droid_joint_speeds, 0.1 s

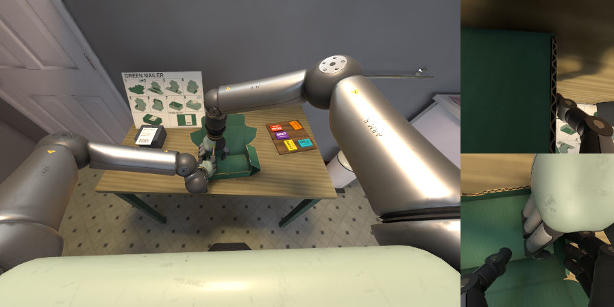R joints 98 1 -116 80 -58 13 79, 536 65 879, 0 13 -99, -5 99 13, 69, tips 0 -44 145, 23 43 146, 0 43 146, -23 44 147. L joints 73 32 -110 116 -52 -74 70, 536 107 837, 76 2 -65, -4 100 -2, 34, tips 0 27 145, 23 -25 147, 0 -25 146, -23 -25 147. Torso joints 742. Base. Camera 127 -2 1460, 60 -2 -80, -3 -100 0

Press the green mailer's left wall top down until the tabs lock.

[0.00, 0.00, 0.00, 0.00, 0.00, 0.00, 0.00, 0.46, 0.000, 0.000, 0.000, 0.000, 0.000, 0.000, 0.000, 0.000, 0.000, 0.000, -0.009, -0.006, 0.74, 0.07, -0.91, 0.41, 1.16, 0.27, -0.14, 0.58, 0.000, 0.035, 0.000, 0.000, -0.046, 0.001, 0.000, -0.035, 0.000, 0.000, -0.034, 0.000, -0.001, 0.000, 0.000, 0.00]
